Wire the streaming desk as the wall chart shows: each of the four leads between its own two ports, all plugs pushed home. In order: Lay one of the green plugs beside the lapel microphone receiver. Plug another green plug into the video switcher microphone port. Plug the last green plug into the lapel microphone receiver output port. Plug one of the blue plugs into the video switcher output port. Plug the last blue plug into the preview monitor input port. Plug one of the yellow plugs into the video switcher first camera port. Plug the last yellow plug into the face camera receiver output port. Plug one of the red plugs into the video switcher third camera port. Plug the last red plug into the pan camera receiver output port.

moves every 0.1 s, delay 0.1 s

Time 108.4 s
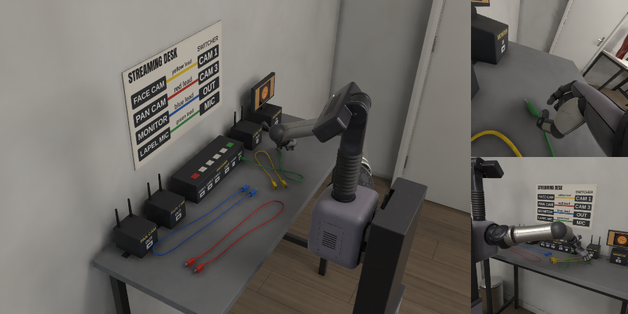C534 R550782687478590538587500550005t515526590i515552591m505537563r492534556e604719628

R495505498500518500500
R495506498500519500500
R495506499500518500500
R496506499501517500500
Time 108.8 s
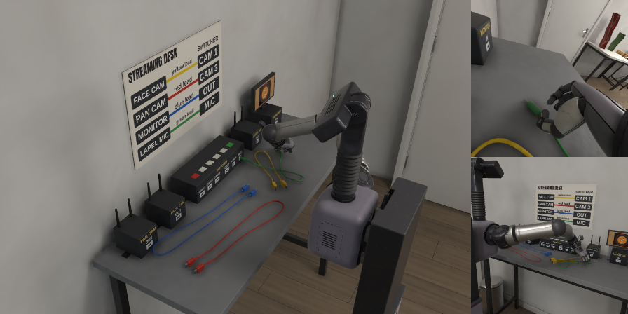C534 R549784687488590542596500528005t515526590i515552591m505537563r492534556e593718629

R497509499501512500500
R498512498500508500500
R499513499
R500513499
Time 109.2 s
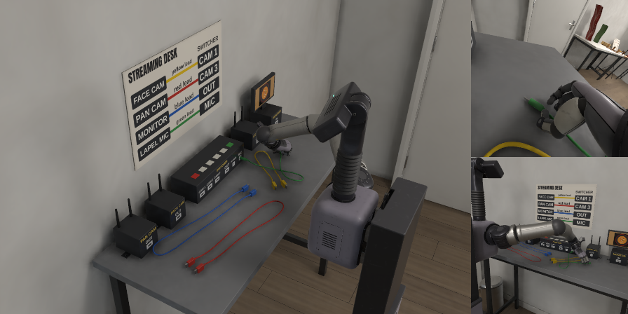C534 R548788687493590543599500517005t515526590i515552591m505537563r492534556e587719629

R500508499
hold
hold
Rt499504500i500496500m501500500
hold
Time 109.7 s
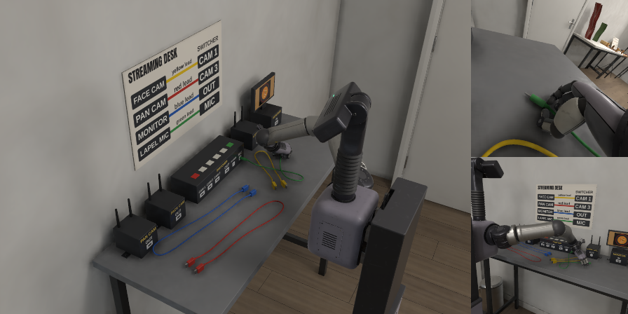C534 R548791687493590543599500516005t515527590i515552591m505537563r492534556e586720629

Rt499504500i500495500
Rt500503500i501495500
hold
Rt500499500i500499500
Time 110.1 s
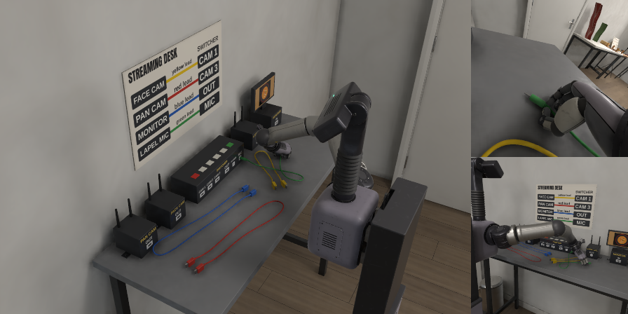C534 R548791687493590543599500516000t515531590i516547592m506537562r492534556e586720629

Rt500504498i500496497m500500498r500500498
Rt501507497i501493496m500500497
R500498499t501509496i502491495r500500497
R500487499500499500500t501509495i502491494m500500497
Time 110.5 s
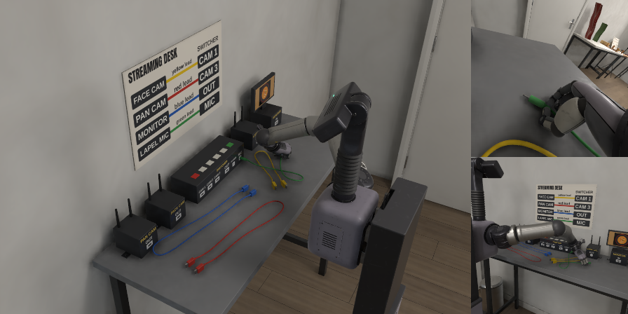C534 R548791687493590543599500516000t515531590i516546591m506537561r492534554e586720629

R500476500500497500500t501506497i501493496r500500498
R499469501500492503500t500504498i500495498m500500497r500500498
R498471502499486505500r500500498
R496476503498481507500m500500497r500500498
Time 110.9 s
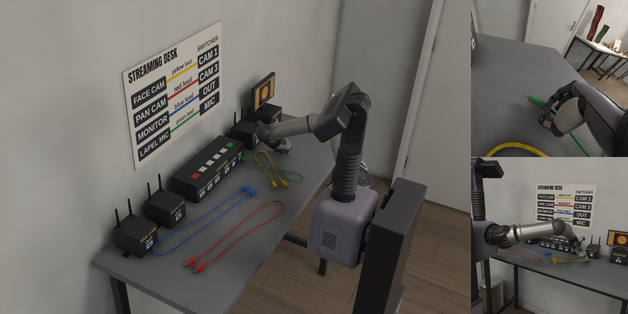C534 R548784687490590543598501520000t515531590i516545591m506537558r492534552e589718629

R496482504497478508500t501505498i501495497r500500498
R495488505496477509500
R495493505495476509500m500500498r500501498
R494498506495476508500
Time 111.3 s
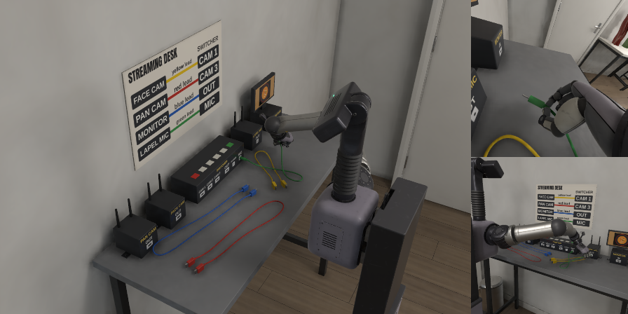C534 R546778689472590535590511543000t515531590i516545592m506537555r492534549e601717628

R494502506495476508500
R494507506494476508500
R494511506494476507500m500501499r500501499
R494517506493476507500
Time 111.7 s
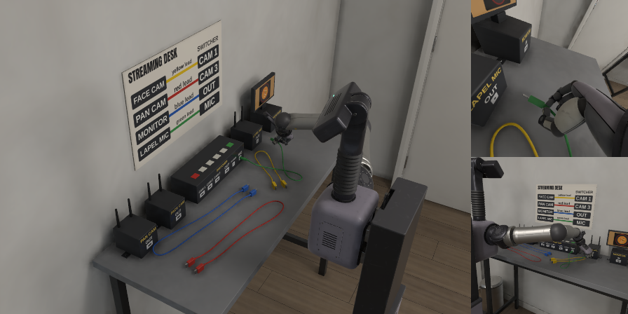C534 R543779691454588515569524568000t515531590i516545591m506537553r492535548e610722627

R494520506493477506500
R496515504495484504500t500506497i501494497
R498507502498492502500t501507497i502493496
R499501499500497501500t501506497i501494497
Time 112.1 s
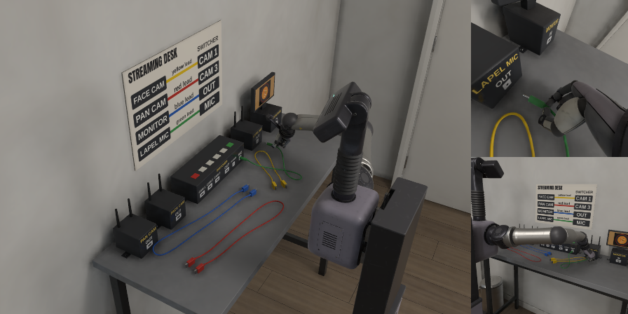C534 R541785692447585498550533580000t515531590i516545591m506538552r492536547e610724627

Rt500506498i500495497
R500499499
hold
hold
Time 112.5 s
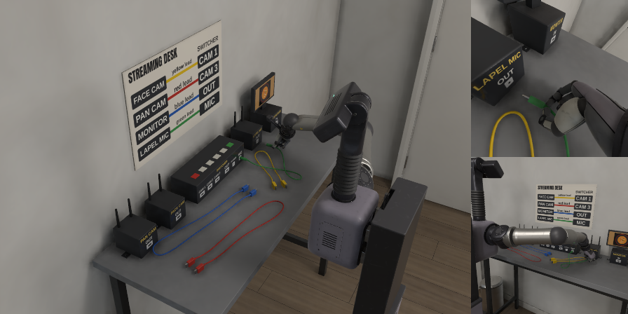C534 R541785692447585496548534581000t514531590i516545592m506538552r492536547e611725627

R493498504499505498500
R487498508498509496500
R483498509498509496500
R484498507498506497500
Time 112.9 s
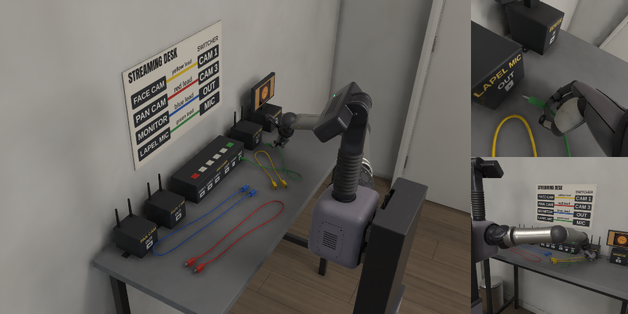C534 R539785694448585497552534578000t514531590i516545592m506538552r492536547e606722628

R490498504
hold
hold
hold
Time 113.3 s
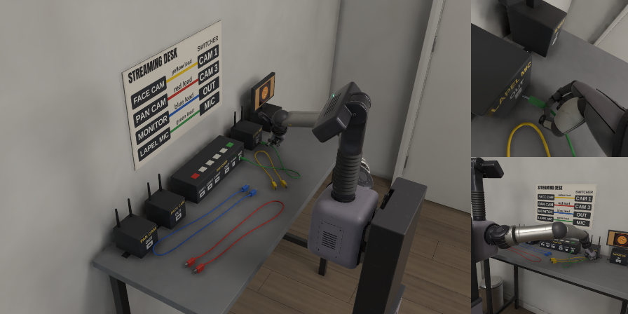C534 R535785696450587498557534575000t514531590i516545592m506538552r492536547e598720629

R498499500501500501500
R496499501502500502500
R495499502
R495499502
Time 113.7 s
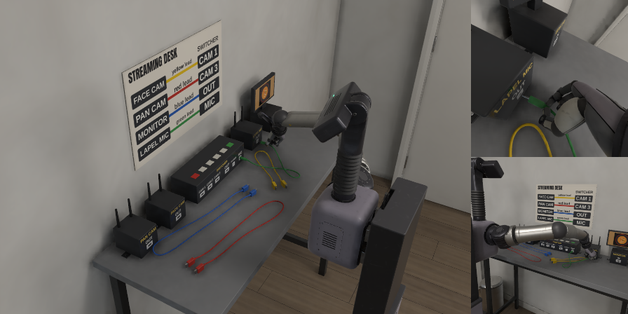C534 R534785697449586500556534575000t514531590i516545592m506538552r492536547e598721629

R495499502
R494499502
R494499502
R493498502
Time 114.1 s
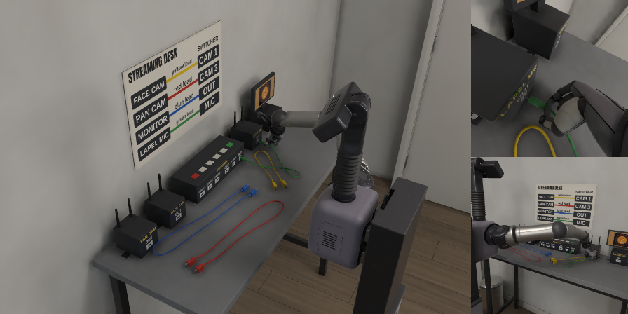C534 R533785698449586500557534575000t514531590i516545592m506538552r492536547e596721629

R492499502t502507497i502493497
R491499503t502508496i501492496
R492499503t502509495i501491495
R491498503t503510495i502490494
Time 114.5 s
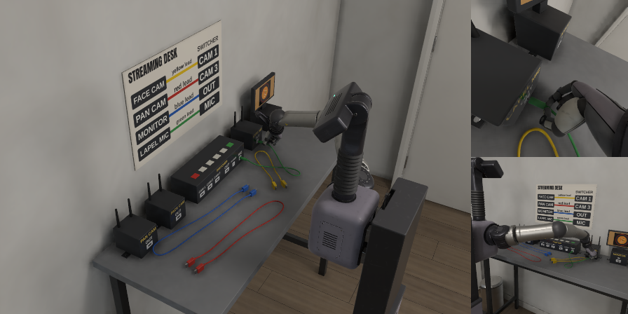C534 R532785699449586500557534575000t513532590i516545592m506538552r492536547e593721629

R489499503t503511494i502489493
R486498504t503512493i501489493
R486498505
R486499505
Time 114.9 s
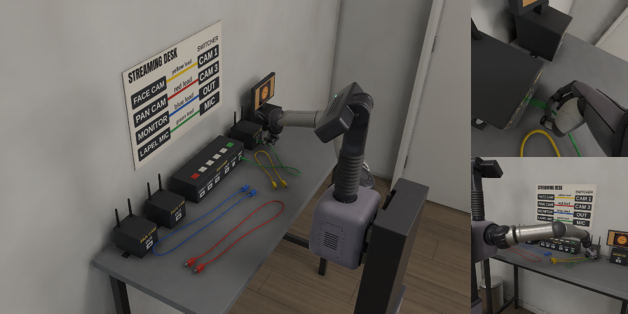C534 R531785700449586500557534575000t512532590i516545591m506538552r492536547e591721629

R487498504500499501500
hold
R490499502
R493499500
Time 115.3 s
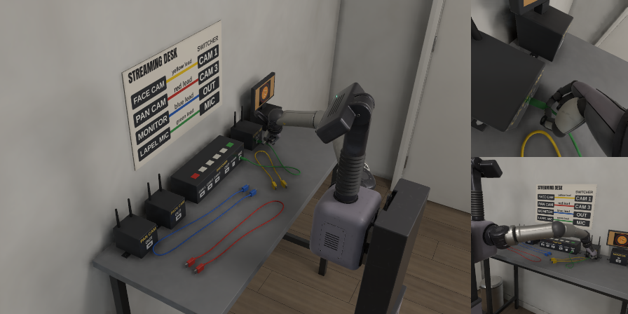C534 R531785700449586500557534575000t512532590i516545591m506538552r492536547e589722629

R496499499
R498498497
hold
hold
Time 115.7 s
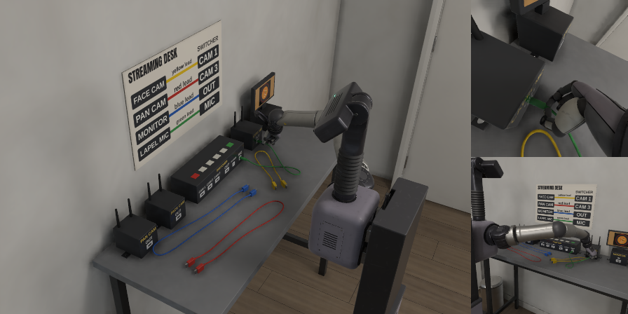C534 R530785699449586500556534575000t512532590i516545591m506538552r492536547e591721629

hold
hold
R497499499t504510495i502490495m500500501
Rt503504497i501497497m500499504r500499503
Rt502498500i499504500m500497507r500500506
